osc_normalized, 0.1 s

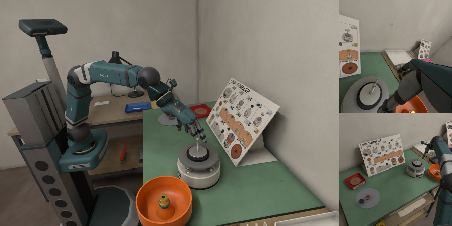R 605 -335 222, 20 15 -97, 61 -79 0, 72, tips 15 -12 123, 15 105 124, 6 44 74. Camera 519 -873 575, 3 90 -44, 99 -7 -8

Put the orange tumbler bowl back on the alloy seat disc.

[-0.087, -0.095, -0.048, -0.027, 0.027, 0.010, -0.50, 0.000, 0.000, 0.000, 0.000, 0.000, 0.000, 0.000, 0.000, 0.000]
